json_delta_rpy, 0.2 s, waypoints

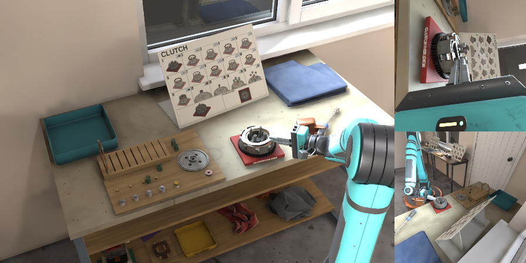R 535 -294 73, 93 33 -18, 17 6 98, 0. Camera -161 671 1103, 57 -50 -65, -68 -74 -2

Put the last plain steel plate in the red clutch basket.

{"arm": {"position": {"x": 0.5, "y": 0.2, "z": 0.7}, "rotation": {"roll": 0.0, "pitch": 0.0, "yaw": 0.1}, "grip": 0.09}}
